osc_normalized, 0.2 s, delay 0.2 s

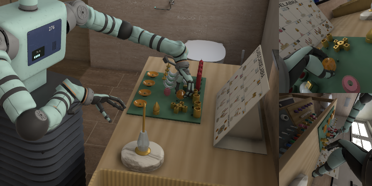R 374 47 83, 81 1 -58, 3 100 7, 79, tips 13 -7 104, 18 84 106, 3 86 105. L 507 409 32, -11 -36 -93, -96 29 0, 36, tips 12 -12 105, 20 -61 105, 5 -61 105. Base. Camera 973 -974 818, -39 79 -48, 89 45 2

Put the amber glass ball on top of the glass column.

[0.000, 0.000, 0.000, 0.000, 0.000, 0.000, -0.96, 0.000, 0.000, 0.000, 0.000, 0.000, 0.000, 0.000, 0.000, 0.000, 0.000, 0.000, 0.042, 0.000, 0.000, 0.000, 0.47, 0.000, 0.000, 0.000, 0.000, 0.000, 0.000, 0.000, 0.000, 0.000, 0.000, 0.000, 0.000]
